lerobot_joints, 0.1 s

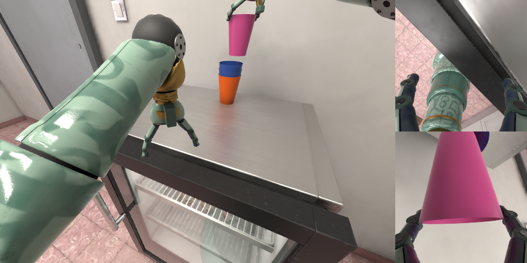R joints 68 39 -32 63 -139 69 102, 604 -342 267, 72 -9 -68, 13 99 0, 71, tips 0 -42 97, 0 40 97. L joints 30 -12 -38 86 9 -115 133, 353 -62 55, 0 0 -100, 0 -100 0, 83, tips 0 50 96, 0 -49 97. Torso joints 481. Camera 116 -31 249, 78 -28 -56, -34 -94 0
{"right_j1.pos": 68.1, "right_j2.pos": 38.6, "right_j3.pos": -32.2, "right_j4.pos": 62.7, "right_j5.pos": -139.2, "right_j6.pos": 68.7, "right_j7.pos": 102.5, "right_grip.pos": 85, "right_thumb_x.pos": 0.0, "right_thumb_y.pos": -41.5, "right_thumb_z.pos": 96.8, "right_index_x.pos": 0.0, "right_index_y.pos": 40.3, "right_index_z.pos": 97.1, "left_j1.pos": 30.2, "left_j2.pos": -11.7, "left_j3.pos": -38.0, "left_j4.pos": 86.3, "left_j5.pos": 9.4, "left_j6.pos": -115.1, "left_j7.pos": 132.7, "left_grip.pos": 100, "left_thumb_x.pos": 0.0, "left_thumb_y.pos": 49.6, "left_thumb_z.pos": 96.4, "left_index_x.pos": 0.0, "left_index_y.pos": -49.3, "left_index_z.pos": 96.7, "t1.pos": 481.2}

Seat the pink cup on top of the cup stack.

{"right_j1.pos": 69.7, "right_j2.pos": 34.8, "right_j3.pos": -33.5, "right_j4.pos": 56.3, "right_j5.pos": -141.0, "right_j6.pos": 65.1, "right_j7.pos": 101.7, "right_grip.pos": 68, "right_thumb_x.pos": 0.0, "right_thumb_y.pos": -34.2, "right_thumb_z.pos": 98.3, "right_index_x.pos": 0.0, "right_index_y.pos": 26.7, "right_index_z.pos": 98.5, "left_j1.pos": 30.2, "left_j2.pos": -11.7, "left_j3.pos": -38.0, "left_j4.pos": 86.4, "left_j5.pos": 9.3, "left_j6.pos": -115.2, "left_j7.pos": 132.8, "left_grip.pos": 100, "left_thumb_x.pos": 0.0, "left_thumb_y.pos": 49.6, "left_thumb_z.pos": 96.4, "left_index_x.pos": 0.0, "left_index_y.pos": -49.3, "left_index_z.pos": 96.7, "t1.pos": 481.2}
